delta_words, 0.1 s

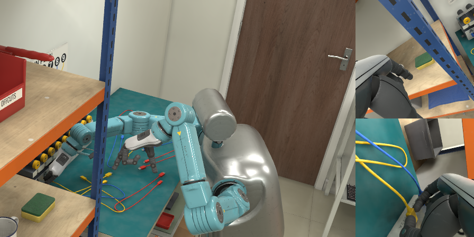R -342 1119 1519, -48 86 16, -25 4 -97, 4, tips 20 33 106, 19 59 108, 6 45 63. L -14 786 1178, 0 100 0, 100 0 8, 72, tips 15 12 123, 16 -105 124, 6 -44 74. Base. Camera 1938, 7 46 89, 99 -14 0

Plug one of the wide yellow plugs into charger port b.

R left 4 down 3 away 2 tipaway 0 close 4t500520488i503481488m500500500 L left 1 tipaway 0 open 1t500500500i500500500m500500500 B500500500
